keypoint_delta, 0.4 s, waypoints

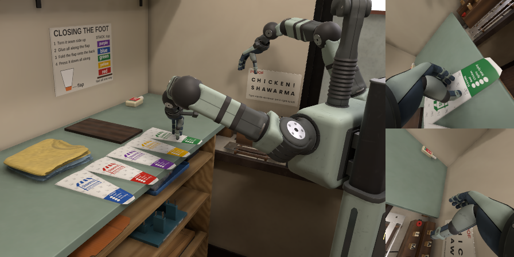R 257 303 1578, 0 100 0, -63 0 77, 79, tips 13 -6 104, 18 86 105, 3 86 105, -10 86 102. L -32 514 1297, 0 100 2, -11 2 -99, 26, tips 12 -20 105, 18 -58 105, 3 -59 105, -11 -60 102. Base. Camera 1331, 2 35 94, 100 -4 0

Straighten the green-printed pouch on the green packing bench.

R500500500503500497497500504t500500500i500500500m500500500r500500500 L518509488498500506500500497t500500500i500501500m500500500 B500500500
